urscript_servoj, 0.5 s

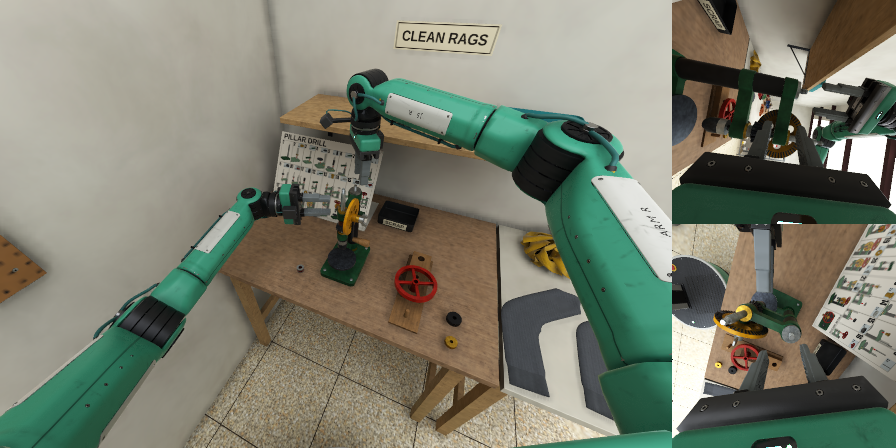R joints 97 20 -91 64 -84 95 -51, 732 -125 322, -1 1 -100, 100 10 -1, 46. L joints 52 12 -40 57 126 -73 6, 708 -28 244, -13 -99 1, 1 1 100, 36. Torso joints 674. Head -5 42. Camera 141 -7 691, 74 -6 -67, -9 -100 0
servoj([1.6969, 0.3528, -1.5802, 1.1220, -1.4724, 1.6508, -0.8974]) # right
rq_move(148) # right
servoj([0.9028, 0.2128, -0.7016, 0.9996, 2.2037, -1.2667, 0.1106]) # left
rq_move(173) # left
set_torso([0.674])
set_head([-0.0852, 0.7345])

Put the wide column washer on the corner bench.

servoj([1.6430, 0.3140, -1.5998, 1.0678, -1.5072, 1.5924, -0.9038]) # right
